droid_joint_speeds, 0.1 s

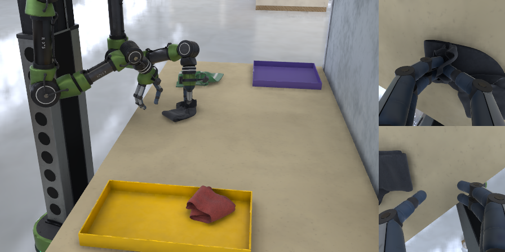R joints -44 -14 128 13 -76 161, 312 35 890, 0 1 -100, -44 -90 -1, 50, tips 0 -34 146, 12 33 147, -12 33 147. L joints 1 -8 116 18 -98 121, 402 232 841, -16 30 -94, 44 -83 -34, 0, tips 0 8 143, 12 -6 146, -12 -6 147. Torso joints 638. Base. Camera 1097 -1425 1571, -35 83 -43, 92 38 0

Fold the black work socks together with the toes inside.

[0.00, 0.00, 0.00, 0.00, 0.00, 0.00, 0.60, 0.000, 0.000, 0.000, 0.000, 0.000, 0.000, 0.000, 0.000, 0.000, 0.00, 0.00, 0.00, 0.00, 0.00, 0.00, 0.96, 0.000, 0.145, 0.045, 0.000, -0.140, 0.035, 0.000, -0.146, 0.035, 0.000, 0.000, 0.000, 0.00]
